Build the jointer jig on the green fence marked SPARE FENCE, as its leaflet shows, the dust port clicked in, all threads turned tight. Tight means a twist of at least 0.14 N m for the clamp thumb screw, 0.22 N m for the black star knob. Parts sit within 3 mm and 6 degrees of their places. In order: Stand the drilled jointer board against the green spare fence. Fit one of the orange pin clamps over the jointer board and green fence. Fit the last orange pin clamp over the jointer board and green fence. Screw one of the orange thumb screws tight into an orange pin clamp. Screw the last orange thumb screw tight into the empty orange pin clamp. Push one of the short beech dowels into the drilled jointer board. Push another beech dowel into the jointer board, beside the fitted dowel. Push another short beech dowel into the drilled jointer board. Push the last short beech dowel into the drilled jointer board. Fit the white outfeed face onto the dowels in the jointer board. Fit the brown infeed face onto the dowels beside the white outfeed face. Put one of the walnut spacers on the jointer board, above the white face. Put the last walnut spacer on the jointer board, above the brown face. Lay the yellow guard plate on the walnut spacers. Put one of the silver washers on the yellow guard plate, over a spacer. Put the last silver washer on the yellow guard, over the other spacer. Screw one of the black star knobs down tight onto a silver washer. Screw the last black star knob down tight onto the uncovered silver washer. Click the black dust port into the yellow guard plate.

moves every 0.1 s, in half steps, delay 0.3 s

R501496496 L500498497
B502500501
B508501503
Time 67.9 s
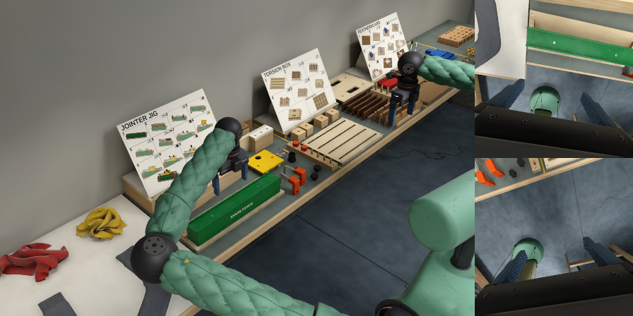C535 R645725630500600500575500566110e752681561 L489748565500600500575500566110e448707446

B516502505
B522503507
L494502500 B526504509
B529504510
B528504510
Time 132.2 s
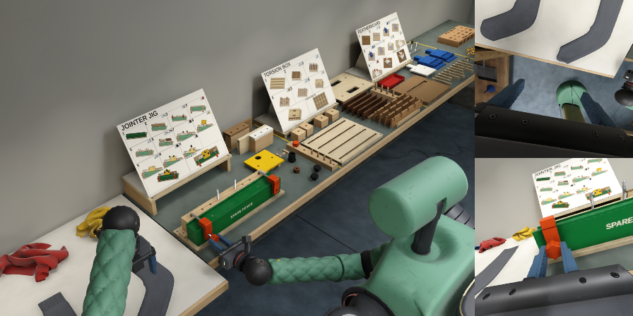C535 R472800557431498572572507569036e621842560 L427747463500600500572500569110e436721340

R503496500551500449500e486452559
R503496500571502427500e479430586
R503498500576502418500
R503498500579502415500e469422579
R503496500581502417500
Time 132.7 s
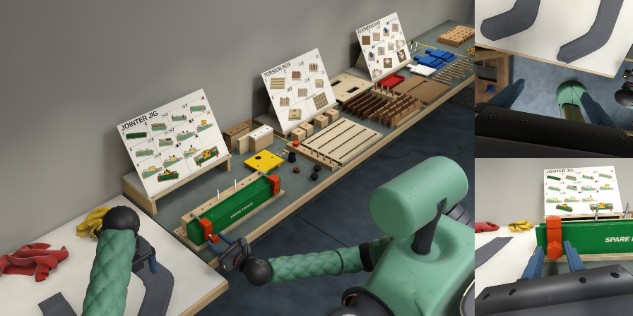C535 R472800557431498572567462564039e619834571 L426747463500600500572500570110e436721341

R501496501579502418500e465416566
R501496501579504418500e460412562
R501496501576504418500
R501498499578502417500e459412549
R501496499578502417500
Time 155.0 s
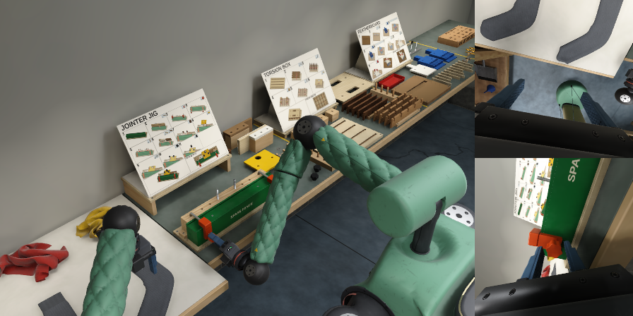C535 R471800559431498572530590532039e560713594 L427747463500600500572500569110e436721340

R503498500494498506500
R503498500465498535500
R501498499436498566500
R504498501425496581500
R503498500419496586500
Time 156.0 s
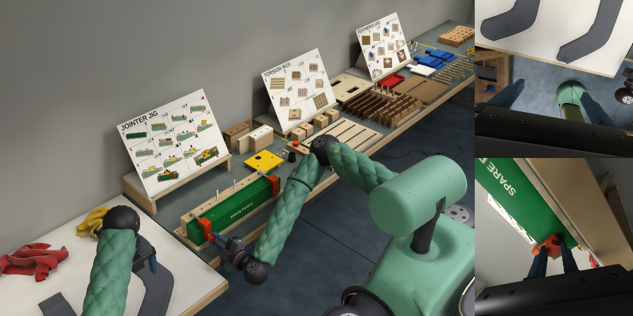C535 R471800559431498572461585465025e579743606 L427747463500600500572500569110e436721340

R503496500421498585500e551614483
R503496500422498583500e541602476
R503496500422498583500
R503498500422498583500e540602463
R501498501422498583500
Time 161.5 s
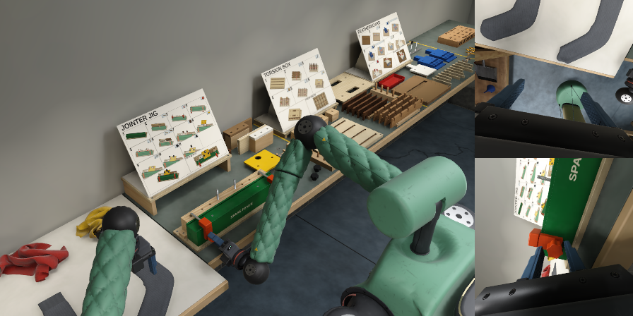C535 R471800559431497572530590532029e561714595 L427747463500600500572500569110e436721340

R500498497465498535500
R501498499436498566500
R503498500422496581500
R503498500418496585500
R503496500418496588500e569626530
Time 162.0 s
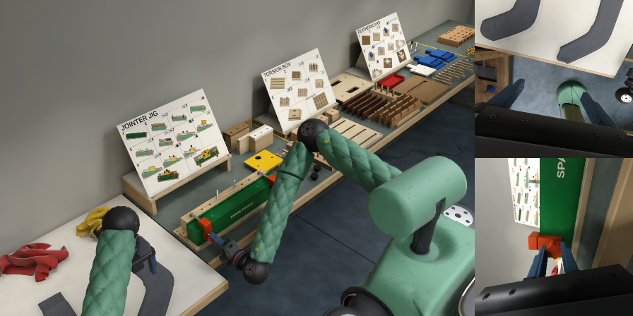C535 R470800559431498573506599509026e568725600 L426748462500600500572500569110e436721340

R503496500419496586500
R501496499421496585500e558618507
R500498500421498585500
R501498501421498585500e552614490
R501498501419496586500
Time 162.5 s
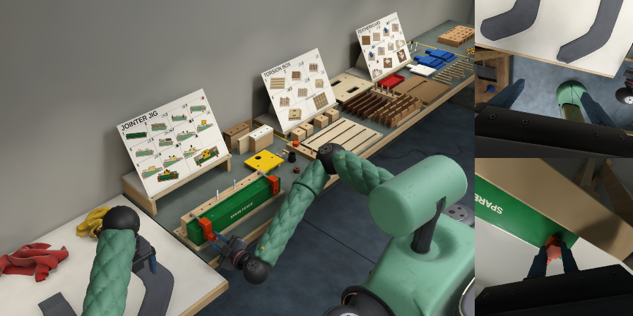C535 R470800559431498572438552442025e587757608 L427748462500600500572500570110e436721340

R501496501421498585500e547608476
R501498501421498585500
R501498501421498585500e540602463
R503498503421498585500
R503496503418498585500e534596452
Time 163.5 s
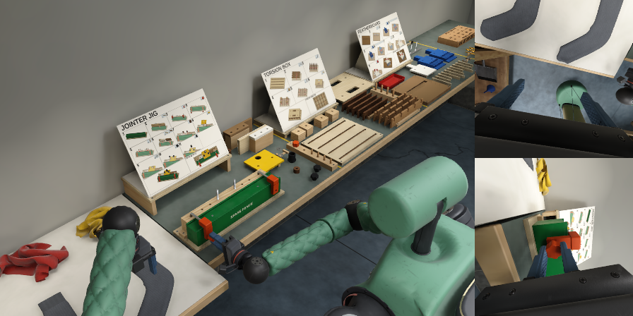C535 R470800559430499572508400506025e612813590 L427747462500600500572500569110e436721340

R501498504418500585500
R500498503419500583500e511578412
R500498503419500583500
R499498504424500579500e504566408
R499498504452500551500
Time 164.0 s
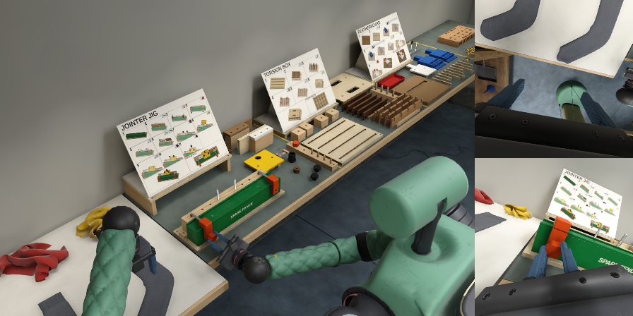C535 R470800559430498571567462564025e619835570 L427747462500600500572500569110e436721340

R499498504482500518500
hold
hold
R499498504496502504516
hold
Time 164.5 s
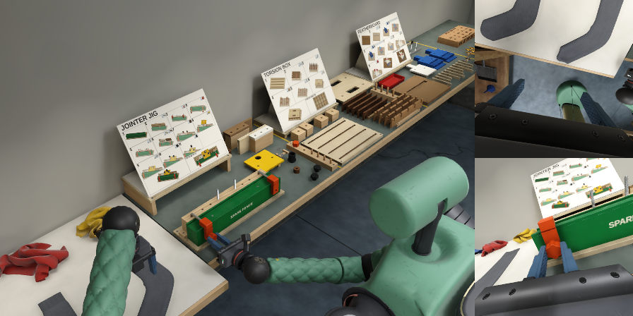C535 R470800559430498572571512570026e621844557 L426748463500600500572500569110e436721341

hold
hold
hold
hold
hold
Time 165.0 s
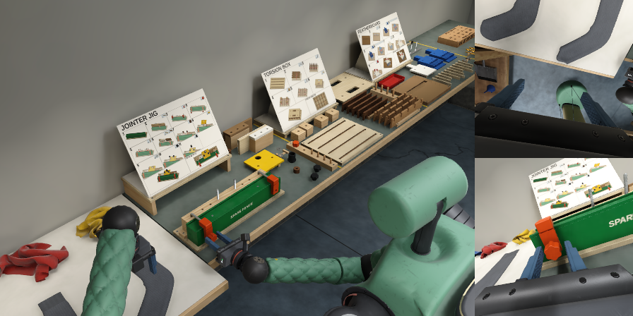C535 R470800560431498572571514569042e621844557 L426748463500600500572500569110e436721341

hold
hold
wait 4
R507498499
R510498496
R511498492
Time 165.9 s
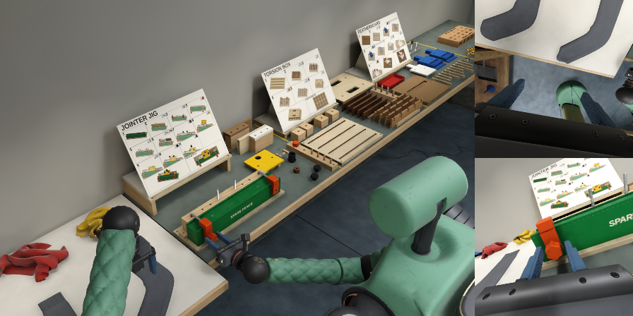C535 R470800560431498572571514569042e620844556 L426748463500600500572500569110e436721340

R514496486
R520494480501500499500
R524492479506500494500
R528484489514500486500e508488523
R534476503523500477503e511474545
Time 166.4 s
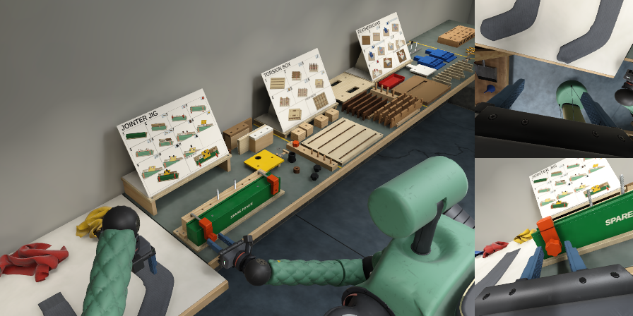C535 R473800557431498572571514569042e622846555 L426748463500600500572500569110e436721340

R542468520533500465500e520458568
R552466535544502453500e530442586
R564460555554502443500e545422605
R572458569561502436500e559404616
R578456581564502434500e573388619
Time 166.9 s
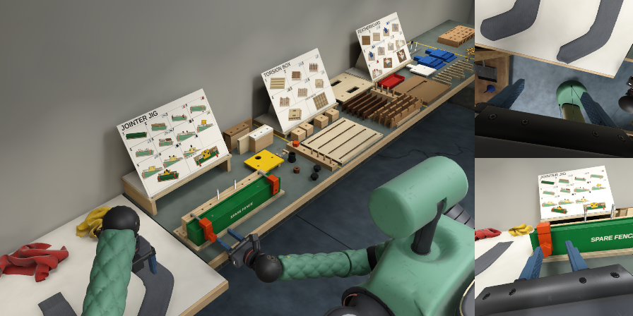C535 R483794559431498572570476567045e629837570 L426747463500600500572500569110e436721341

R581456586564502434500e582378610
R576458591565502432500e585370596
R568460593565502432500e585368582
R559458599565502432500e582368568
R552460600564502434500e575376552
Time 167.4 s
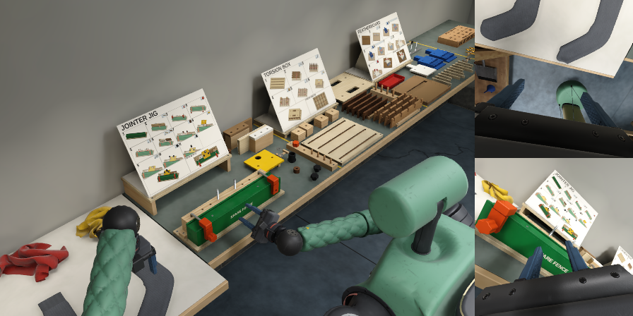C535 R503783581431498572534411530045e651806599 L427747463500600500572500569110e436721340

R548462608565502432500e574380540
R542470608562502435500e569392527
R541480609558502436500e565404517
R542490610551500435500
R542502613535498439500
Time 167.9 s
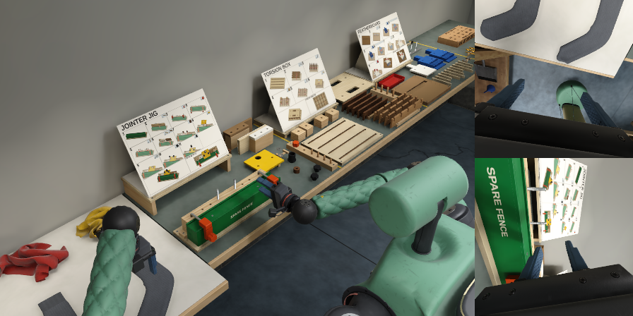C535 R517774609431498572472409470045e673772613 L427747463500600500572500569110e436721340

R542512613518498445500
R542524610499496451500
R542528608482496453500e533440499
R544528603469498458500e521438501
R542526596463500463500e507446504
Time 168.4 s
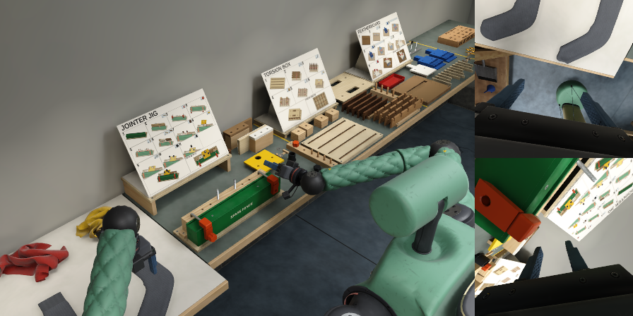C535 R527776640432517571433447448045e690752613 L427747463500600500572500569110e436721340

R542526593460500463500
R544526598459500462500
R545526596459500462500
R548526599458500460500
R548526599458500458500
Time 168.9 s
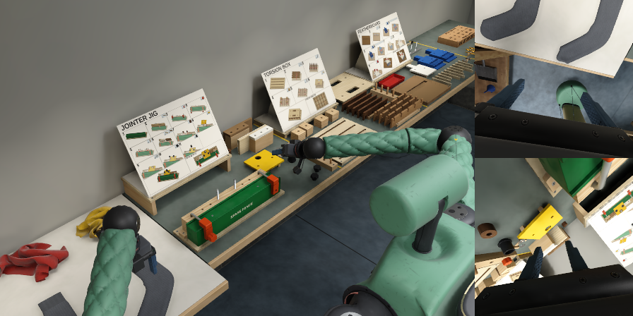C535 R539784668446561558416461463045e693738613 L427747463500600500572500569110e436721340

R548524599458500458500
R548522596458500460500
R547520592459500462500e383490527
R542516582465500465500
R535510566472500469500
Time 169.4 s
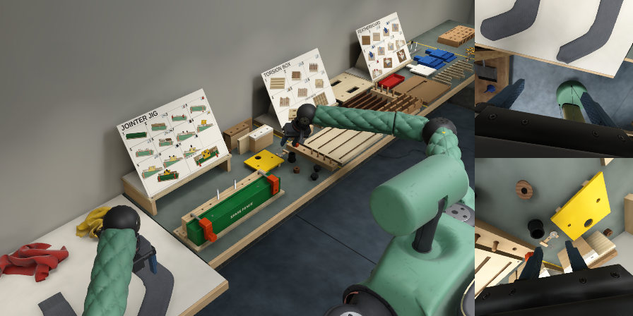C535 R552792696475593526405482474045e676733619 L427747463500600500572500569110e436721340

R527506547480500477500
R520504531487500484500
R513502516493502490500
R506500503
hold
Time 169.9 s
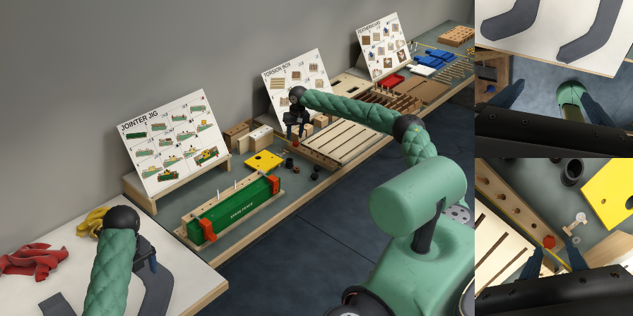C535 R560795713498600501403499476045e652732623 L427747463500600500572500569110e436722340

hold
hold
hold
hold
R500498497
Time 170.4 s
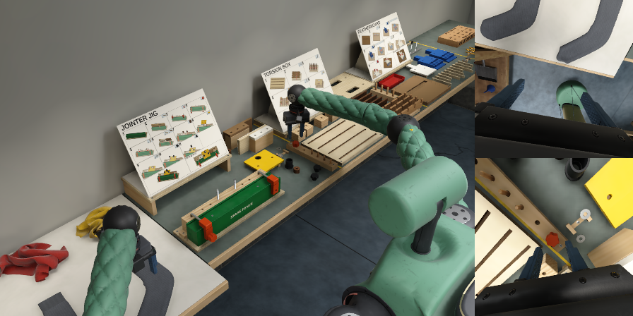C535 R561796714500600500403500477045e650732623 L427747463500600500572500570110e436722340

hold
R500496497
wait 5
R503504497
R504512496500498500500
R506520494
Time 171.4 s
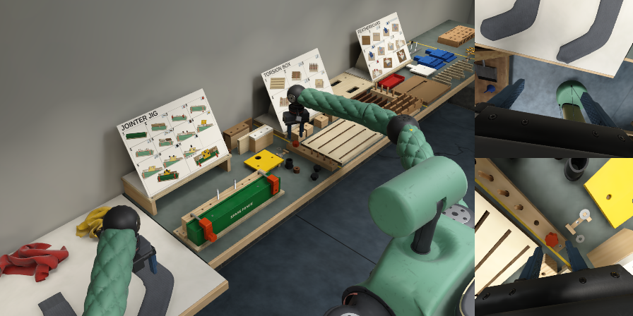C535 R560796714500600500403500477045e649732623 L427747463500600500572500569110e436722340

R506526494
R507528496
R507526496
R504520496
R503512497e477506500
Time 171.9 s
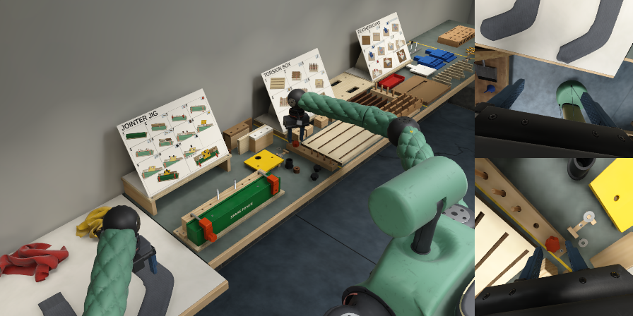C535 R561802713501600500403501476045e650735623 L427747463500600500572500569110e436722340

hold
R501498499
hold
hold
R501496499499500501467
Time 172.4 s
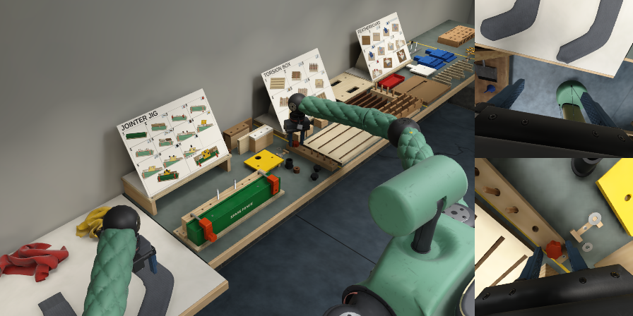C535 R562806713500600500403500476045e651736623 L427747463500600500572500569110e436721340

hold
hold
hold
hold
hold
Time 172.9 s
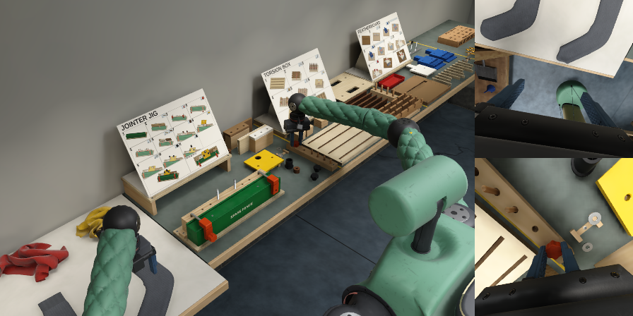C535 R562806713500600500403500476026e650736623 L427747463500600500572500569110e436721340

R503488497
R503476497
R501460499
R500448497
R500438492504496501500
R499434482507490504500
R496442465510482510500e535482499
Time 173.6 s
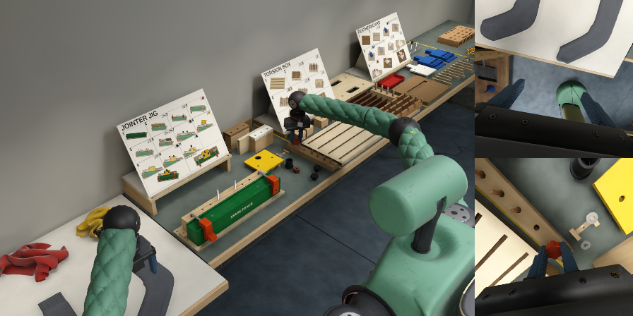C535 R562800713500600500403500476025e651734623 L427747463500600500572500569110e436721340

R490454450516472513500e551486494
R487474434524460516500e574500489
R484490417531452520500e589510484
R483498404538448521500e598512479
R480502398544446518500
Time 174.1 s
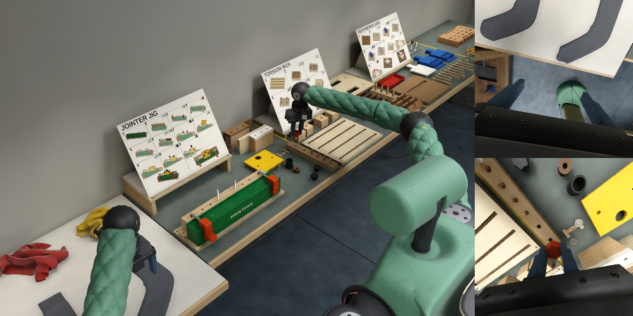C535 R560786704492599510409497459025e668729621 L427747463500600500572500569110e436721340

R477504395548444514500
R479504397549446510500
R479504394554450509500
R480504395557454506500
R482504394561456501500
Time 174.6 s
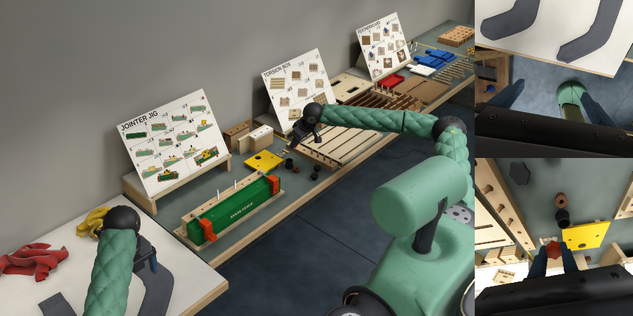C535 R554787678466586538440510421025e694732613 L427747463500600500572500570110e436721340

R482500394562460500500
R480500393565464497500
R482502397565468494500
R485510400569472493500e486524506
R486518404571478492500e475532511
